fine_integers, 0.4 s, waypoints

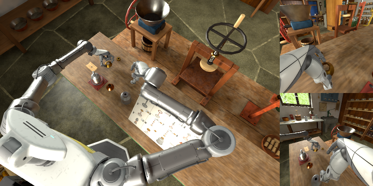R 562 -50 342, -21 45 -87, 90 43 0, 42, tips 12 11 131, 16 91 132, 7 47 80, -11 43 71. L 728 254 29, -27 -41 -87, -86 52 2, 31, tips 14 -17 126, 17 -82 124, 7 -47 72, -11 -44 64. Base. Camera 155 -298 1155, 37 18 -91, 44 -90 0
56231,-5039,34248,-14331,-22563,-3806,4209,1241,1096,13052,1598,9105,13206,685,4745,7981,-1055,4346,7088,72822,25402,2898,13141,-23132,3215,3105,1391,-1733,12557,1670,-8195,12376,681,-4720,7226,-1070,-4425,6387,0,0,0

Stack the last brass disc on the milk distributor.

56234,-5048,34219,-14336,-22563,-3800,4223,1224,1091,13050,1652,9044,13176,686,4741,7926,-1053,4346,7097,72824,25368,4833,13121,-23125,3251,1636,1691,-4630,11659,2075,-5638,11379,682,-4772,6832,-1070,-4565,6047,-3,2,3
